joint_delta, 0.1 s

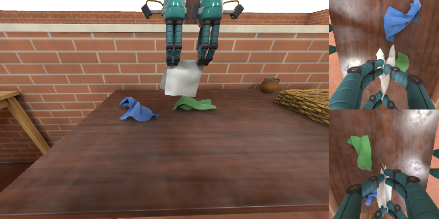R joints 102 40 -75 63 97 -93 -136, 578 -119 231, 1 0 -100, -100 -1 -1, 0, tips 0 -8 144, 12 8 146, -12 8 146. L joints 107 15 -71 39 -88 96 47, 575 -24 231, 1 0 -100, 100 1 1, 0, tips 0 8 143, 12 -9 145, -12 -9 146. Torso joints 478. Base. Head 0 29. Camera 198 0 259, 88 0 -48, 0 -100 0

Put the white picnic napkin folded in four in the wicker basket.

R500501500502500500501500t500508497i500493498m500492497 L500501500502500500501500t500493497i500507497m500507497 B503473500 E500501
